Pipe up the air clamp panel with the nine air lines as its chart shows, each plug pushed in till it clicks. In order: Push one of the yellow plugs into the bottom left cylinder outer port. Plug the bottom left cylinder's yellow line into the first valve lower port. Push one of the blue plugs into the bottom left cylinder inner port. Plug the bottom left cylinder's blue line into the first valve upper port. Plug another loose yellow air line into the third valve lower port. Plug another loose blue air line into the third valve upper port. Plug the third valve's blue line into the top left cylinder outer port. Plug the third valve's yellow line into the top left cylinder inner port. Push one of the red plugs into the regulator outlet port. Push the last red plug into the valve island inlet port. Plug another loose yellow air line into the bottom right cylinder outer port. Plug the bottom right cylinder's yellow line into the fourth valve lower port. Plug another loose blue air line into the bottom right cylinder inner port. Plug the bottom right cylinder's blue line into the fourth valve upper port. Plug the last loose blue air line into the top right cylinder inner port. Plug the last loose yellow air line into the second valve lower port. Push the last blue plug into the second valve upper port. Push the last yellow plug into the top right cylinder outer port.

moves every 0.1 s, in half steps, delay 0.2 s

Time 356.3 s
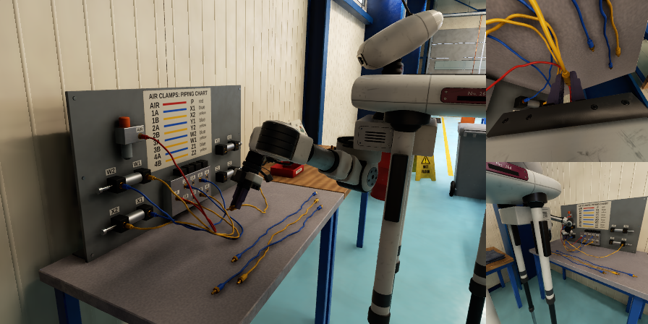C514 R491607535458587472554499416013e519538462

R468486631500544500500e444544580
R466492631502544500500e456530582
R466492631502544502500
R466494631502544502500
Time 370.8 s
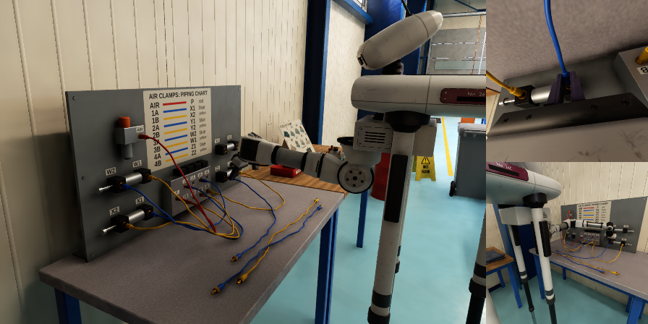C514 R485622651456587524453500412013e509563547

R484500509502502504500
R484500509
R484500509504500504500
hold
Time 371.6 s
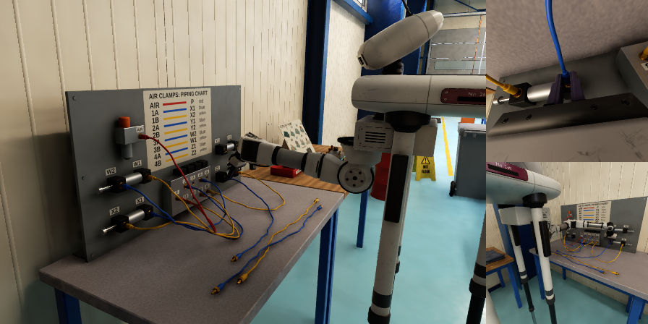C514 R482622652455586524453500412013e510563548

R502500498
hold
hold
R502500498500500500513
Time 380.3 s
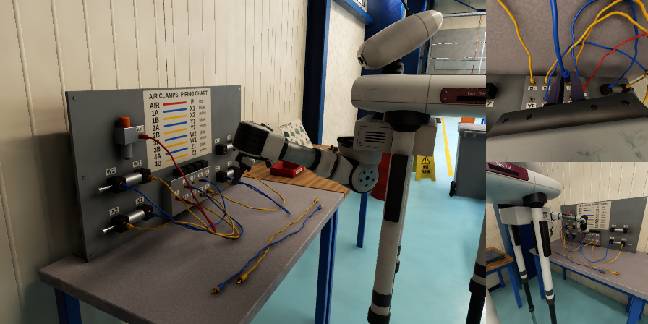C514 R489603584451587506487499401013e504544494

R433514603502540502500e487534557
R436524581502534502500e490534546
R447530558502524502500
R463528532502514500500
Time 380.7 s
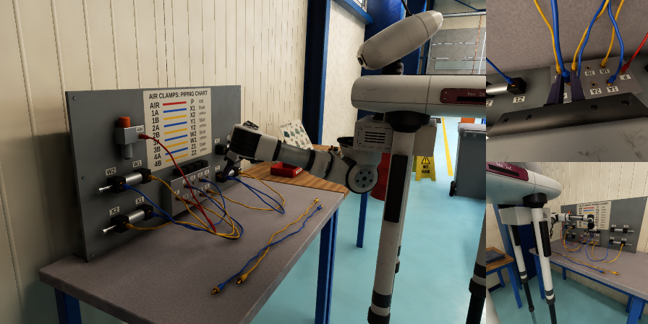C514 R475605609456587521457500410013e502550507

R475524517
R486514505
hold
hold
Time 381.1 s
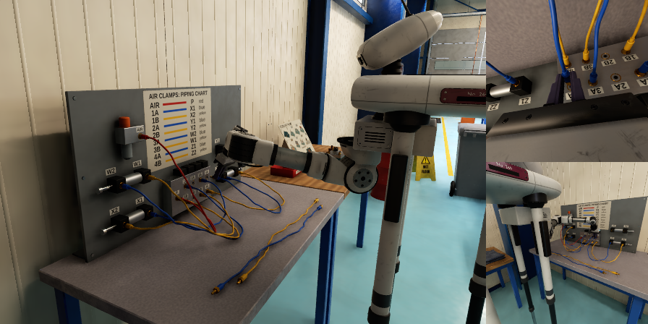C514 R470610614457587524452500413013e501555510

hold
hold
R494498502
R488494503498500502500
R484496507
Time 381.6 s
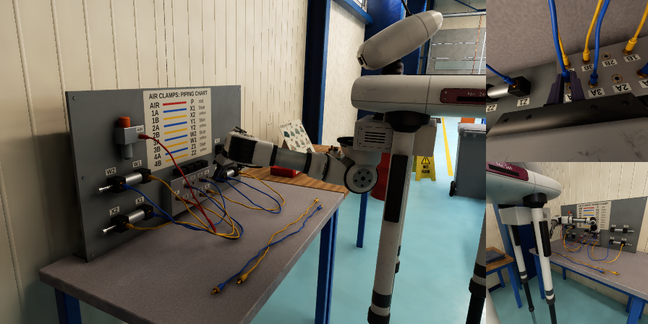C514 R469610614457587524452500412013e501555510

R484498509
R481500511
R479500511502500502500
R480500509
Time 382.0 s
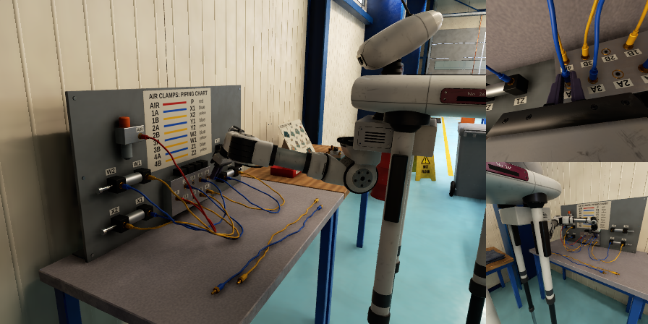C514 R466610616457587523452499413013e501555513

R480500509502500504500
R482500509502498504500
R480500509e502496506
R484500507504500504500
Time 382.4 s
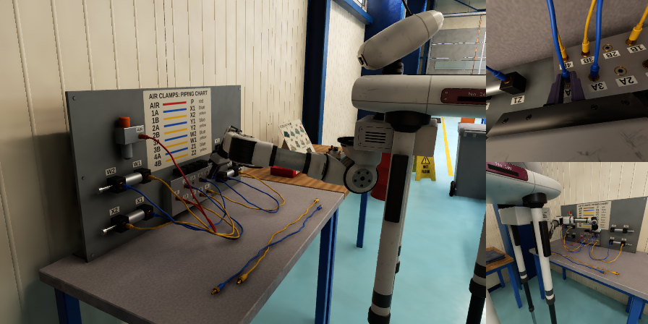C514 R463610617456587523452499412013e501556515

hold
hold
R492500502
R498500498
R500500498
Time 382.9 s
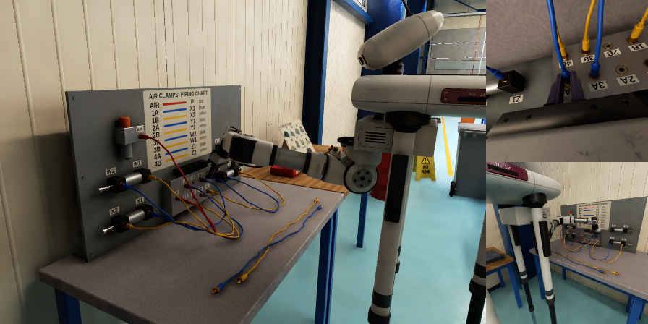C514 R463610617456586524452500412013e501556515

R502500496
hold
hold
R500500500500500500500
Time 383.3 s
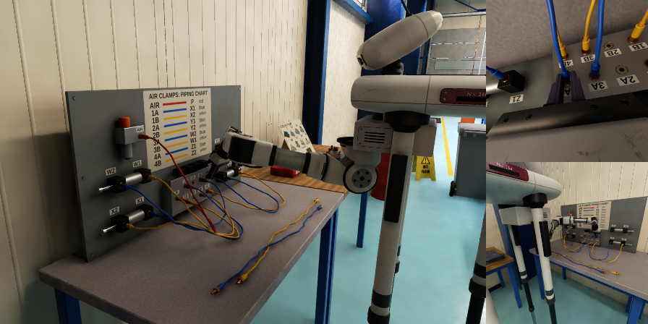C514 R463610617454585525452500412013e501556513

hold
hold
hold
R500500498500500500513
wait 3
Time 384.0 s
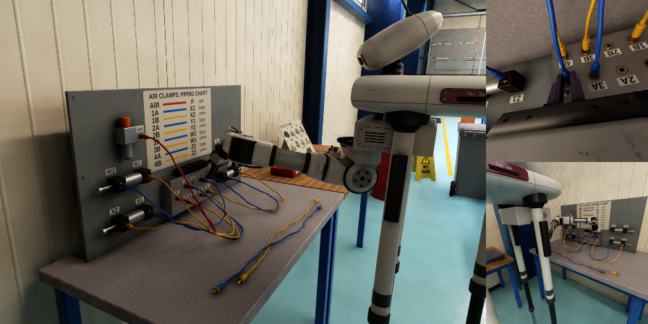C514 R463610617455585525451500413013e501556513

hold
hold
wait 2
R508492496
R520482491
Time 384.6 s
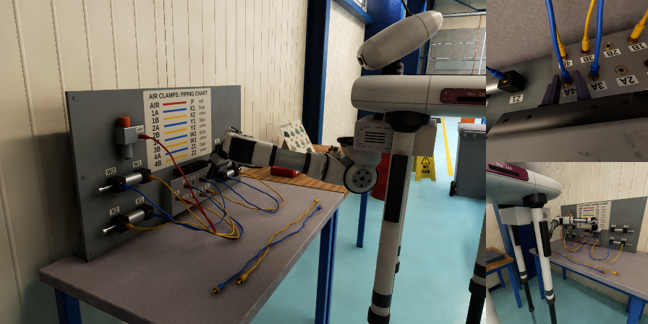C514 R463610617454585525452500413026e501556513

R541470484498506500500
R563466481498516500500e504476464
R591472480500530500500e504476452
R615482485500542498500e504486450
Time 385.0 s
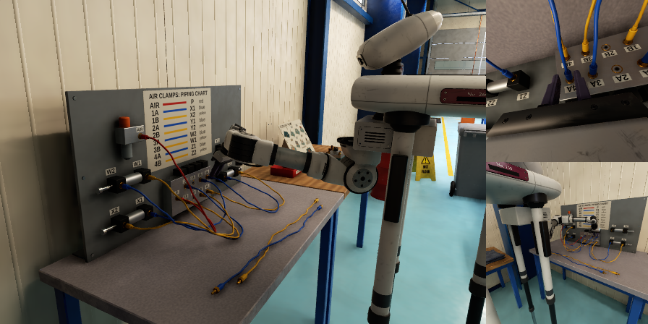C514 R471605614456585527447499415026e501553509

R630498494498550498500e502498462
R634508506498552498500e499508480
R635516520500552498500e498508500
R633518528500552498500
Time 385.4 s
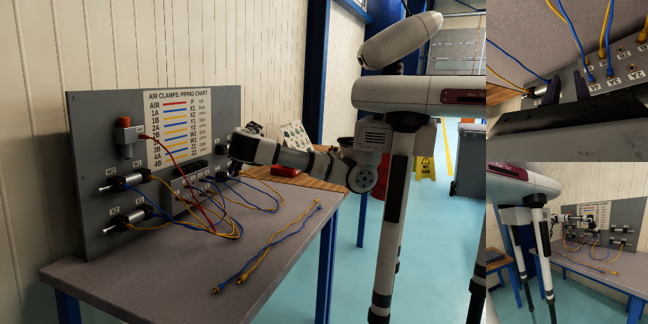C514 R496603613466586539423499436026e502551501

R633524522498552498500
R634528512498552498500e495520522
R632532496498552498500e495518514
R631534484500552498500e497518512
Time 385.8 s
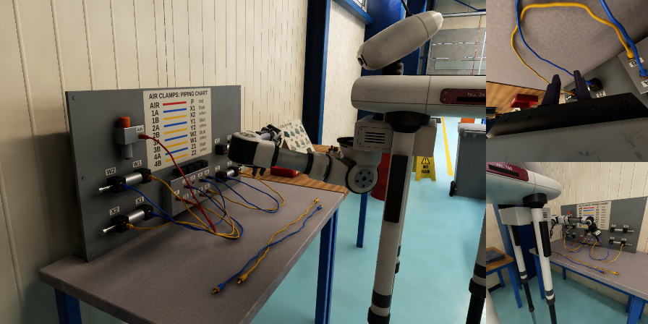C514 R523608617483586548405499468026e501554505

R629538478500550498500e495526514
R629540474498550498500e495528522
R629542474498552498500e495528528
R627544476498552498500e498528542
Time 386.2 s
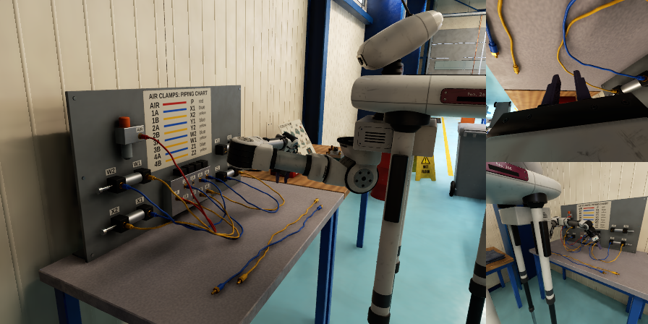C514 R550615612501586551400499504026e500559508

R623548479498550500500e500528556
R615548483500548500500e505528562
R598548492500540498500e507528562
R576544501498530498500
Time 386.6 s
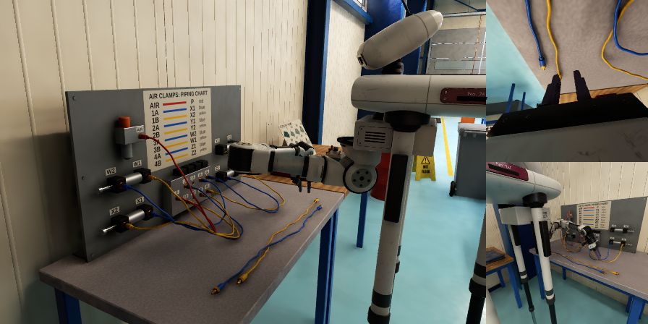C514 R575625608518587546408499539026e500564519

R548532508498518500500
R526524509
R510512506
hold
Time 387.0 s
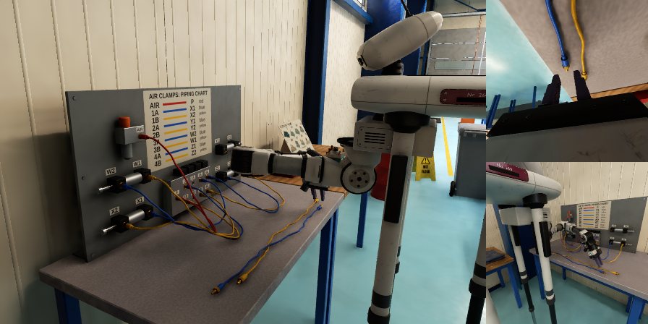C514 R587632609525587542415500552026e502569529

R500500502
hold
hold
hold
R500506500
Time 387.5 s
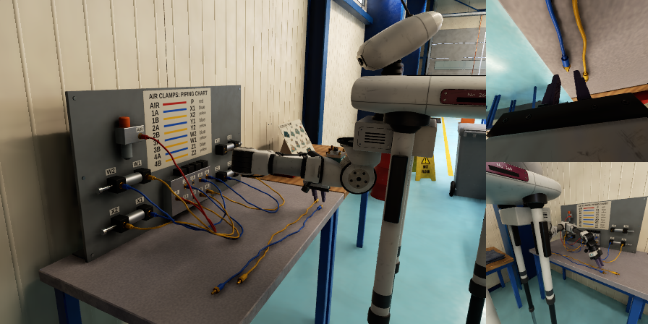C514 R587632610525587542415500552026e502569530

R502514502500502500500
R502526504502504498500
R502536506502506498500
R500538504
R500534502500504500500
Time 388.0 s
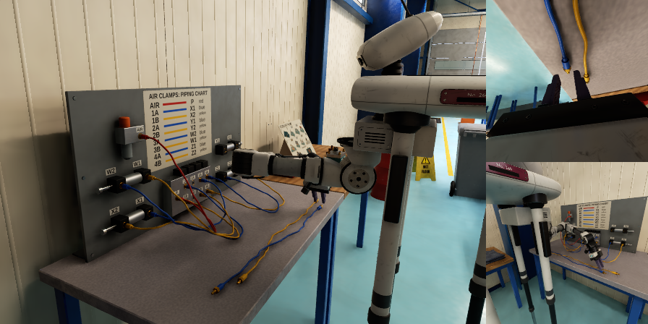C514 R587636610527586543415500553026e502573530

R500524500
R500514500e500500502
R500506500e500494502
Re500500500
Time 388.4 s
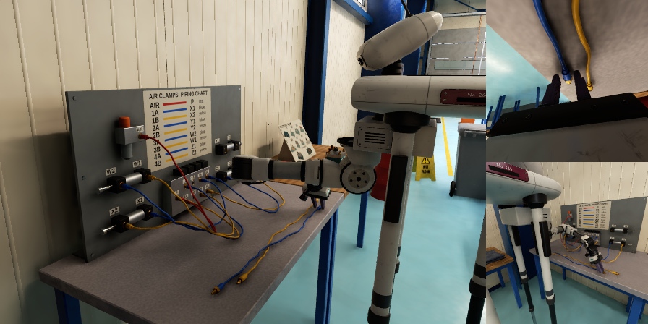C514 R587642611528586542417500555026e502576530

R500502500
hold
R498500500
hold
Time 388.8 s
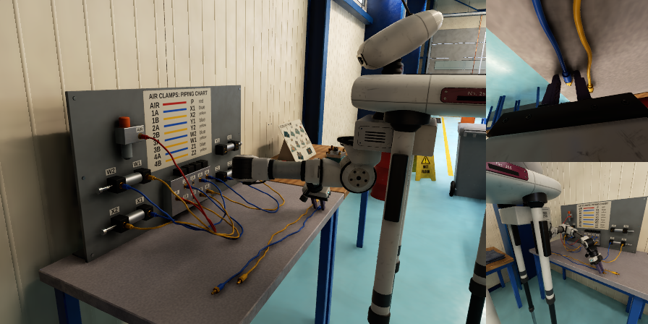C514 R587643611528586542417500555026e502576531

hold
hold
R500500500500500500474
hold
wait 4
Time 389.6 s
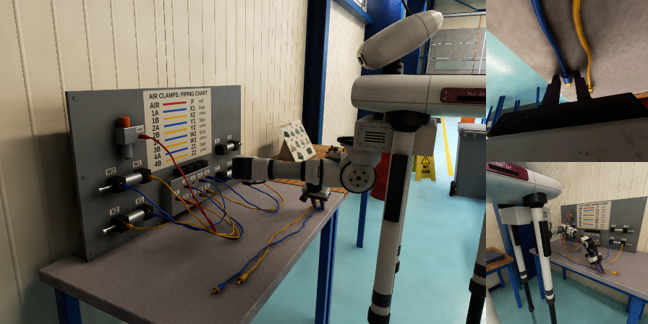C514 R587643611528586542417500555016e502576530

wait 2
R500492500
R498482500500498500500
R490462504500490500500
R482448509500480500500
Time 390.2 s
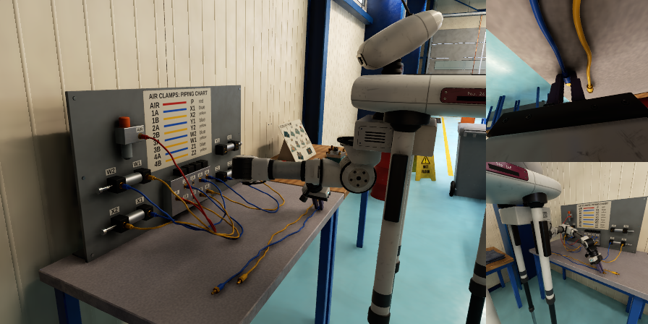C514 R587641611528586542416500555013e502575530

R461434520500470500500e498458490
R441428529500460500500
R418426538500452502500
R406432542500448502500e499460482
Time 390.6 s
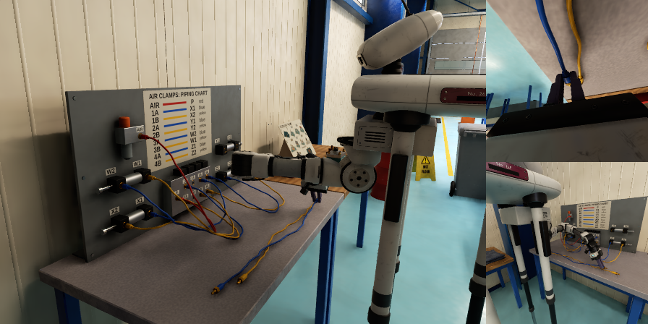C514 R579629614519586547407500537013e502568528

R396438547500448500500e501460484
R392444549500446500500e502466492
R388448549500446502500e504468500
R388452547500446502500e508468508
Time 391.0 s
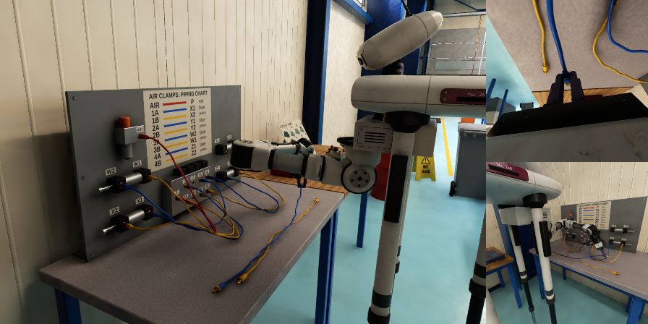C514 R562617622503587550400500506013e502560525

R386450547500446502500e509464512
R386448543502446502500e511466517
R388444535502446502500e511466517
R391438527500448502500e513466519
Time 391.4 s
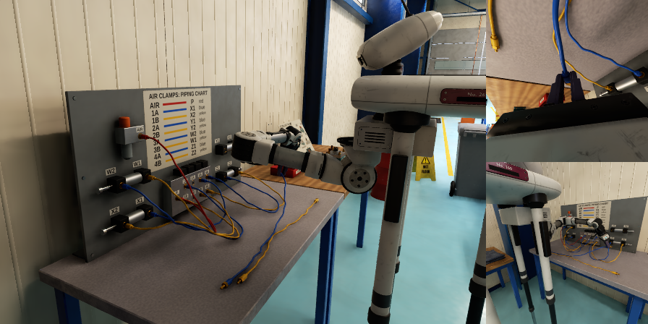C514 R535605633482587546407500463013e503554527

R391430523500448500500e517462523
R393430521500448500500e519464527
R395440529500448502500e522470539
R396458535500452502500e524482551
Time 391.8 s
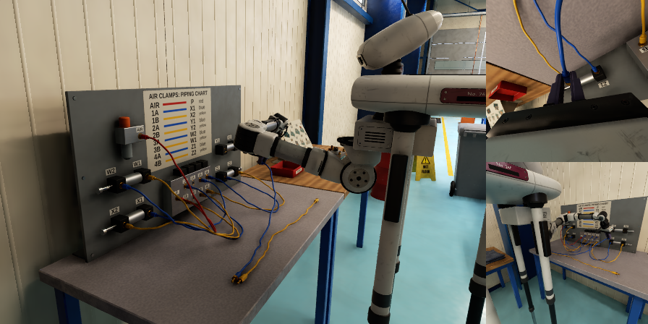C514 R513592638466587536427500432013e507546531

R408478538500460502500e524494553
R426492533502470502500e518506547
R451500524502484502500e513506533
R469504517500494502500
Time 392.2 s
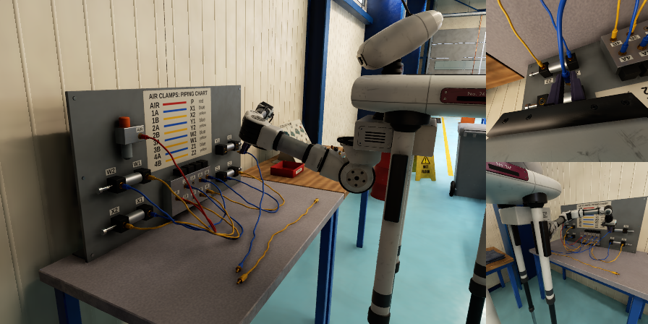C514 R496586644458587525448500415013e511545542

R486504509
R496502504
hold
hold
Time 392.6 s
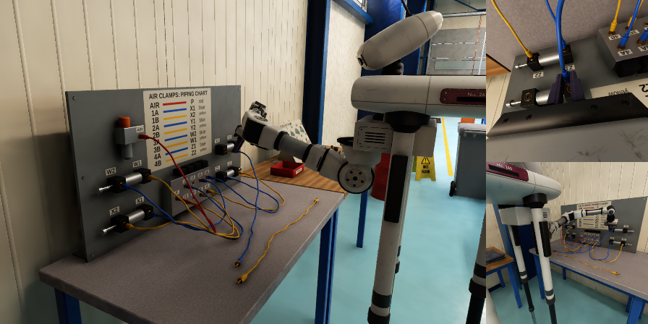C514 R490587647456587523452500412013e512545544

hold
hold
R498500502
R492500506
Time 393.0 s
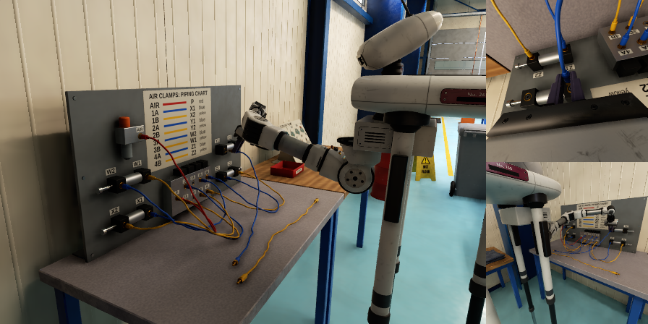C514 R490587647456587524452500412013e512545544

R484500509
R477500513
R473498513502500500500
R475498513
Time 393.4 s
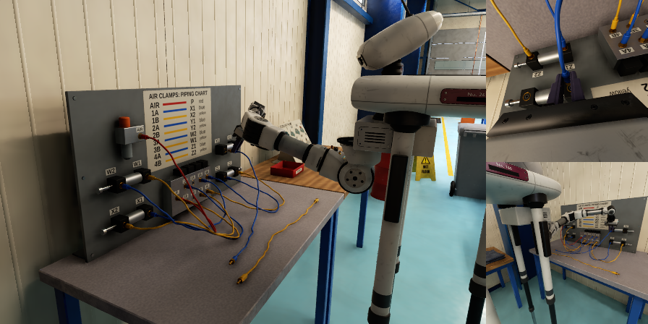C514 R487587649456587523452500412013e513546546

R479500511502500502500
R481502511
R479502511502500504500
R482502509
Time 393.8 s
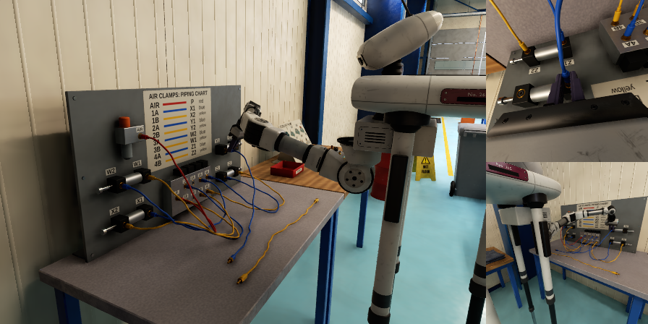C514 R483586651456587524452500412013e513548548

R481502511504502504500
R484502509
R488502507
hold
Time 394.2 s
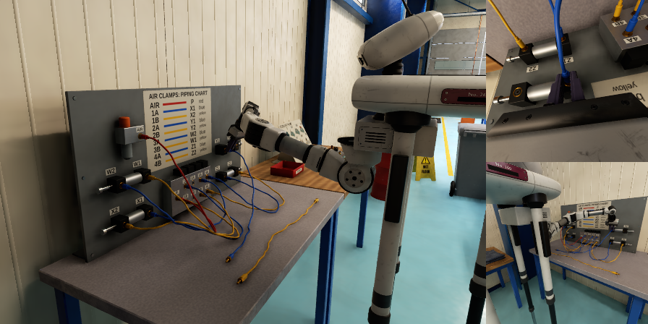C514 R482586652456586524452500412013e514548549

hold
hold
R494502504
R498502502
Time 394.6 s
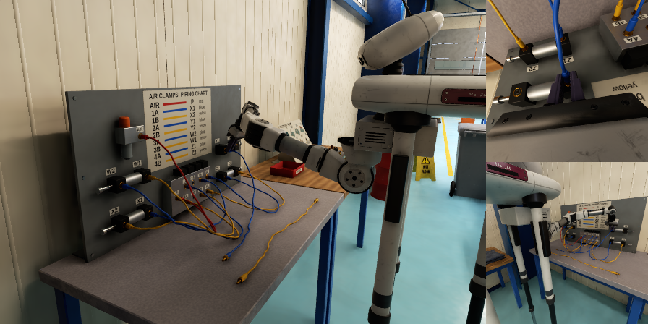C514 R482586652456586524452500412013e514548549

R500502500e498490494
R502502500e500492496
hold
hold
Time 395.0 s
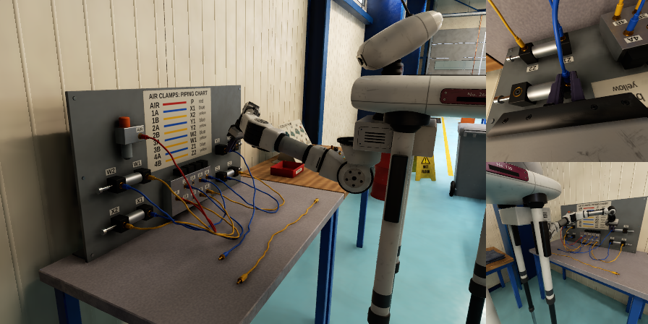C514 R482587652455586525452500412013e513547548

hold
hold
R502502498500500500513
hold
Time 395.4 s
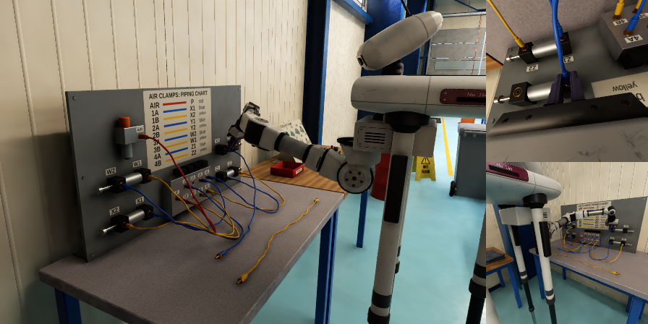C514 R482587652454585525452500412013e513547548

hold
hold
hold
hold
